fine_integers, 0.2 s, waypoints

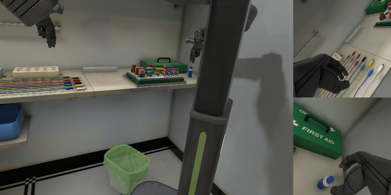R 133 -649 917, 0 0 -100, 40 -92 0, 46, tips 13 10 104, 20 69 106, 5 68 105, -8 34 55, -18 33 50. L 539 97 1013, 0 0 -100, -64 77 0, 9, tips 13 -28 104, 20 -50 105, 5 -50 105, -8 -34 55, -18 -33 50. Base. Camera -168 627 1107, 41 -84 -35, -89 -46 7
13314,-64943,91695,30763,6355,71,4624,1282,977,10437,1969,6878,10551,488,6843,10542,-821,3352,5506,-1781,3252,4989,53863,9727,101295,-10748,29517,-24,937,1271,-2837,10434,2041,-5029,10515,524,-5040,10548,-831,-3413,5525,-1809,-3296,4988,0,0,0

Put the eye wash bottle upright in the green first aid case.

13415,-64989,91733,30737,6352,20,4655,1278,910,10438,1967,6937,10545,485,6849,10538,-823,3353,5510,-1762,3253,5000,53904,9724,101295,-10752,29520,-33,951,1286,-2850,10433,2045,-5035,10514,450,-5105,10554,-832,-3412,5529,-1790,-3298,4999,-5,2,-1
